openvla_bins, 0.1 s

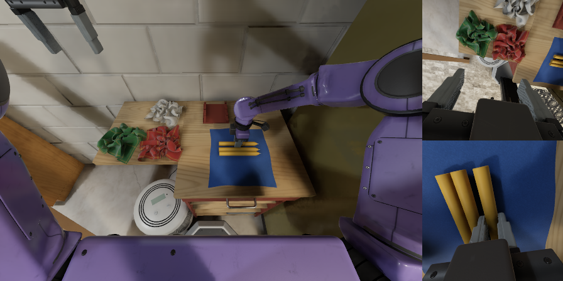R 123 10 656, -1 58 81, 0 -81 58, 20. L -332 -229 343, 0 58 81, 100 0 1, 94. Base. Head 0 54. Camera 1411, 0 -58 -81

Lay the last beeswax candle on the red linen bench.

128 129 128 128 128 128 45 128 128 128 128 128 128 255 128 128 128 128 128
